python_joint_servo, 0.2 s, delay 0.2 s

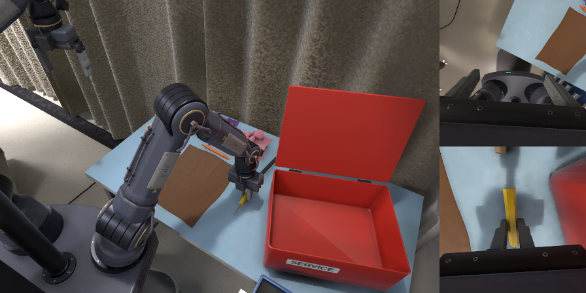R joints 15 24 -34 106 -9 37 -18, 331 -495 30, -3 -8 -100, -34 -93 9, 17. L joints -51 22 -13 57 -12 114 35, 374 48 450, 0 0 -100, 0 -100 0, 110. Torso joints 518. Base. Camera -248 -506 868, 69 13 -72, 18 -98 0
right.servo_j([0.256, 0.423, -0.596, 1.856, -0.154, 0.643, -0.308])
right.gripper.move(0.017)
left.servo_j([-0.899, 0.389, -0.225, 0.989, -0.203, 1.989, 0.618])
left.gripper.move(0.110)
torso.move(0.518)
base.move(0.000, 0.000, 0.000)

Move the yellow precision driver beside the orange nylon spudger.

right.servo_j([0.191, 0.343, -0.583, 1.857, -0.211, 0.733, -0.350])
right.gripper.move(0.012)
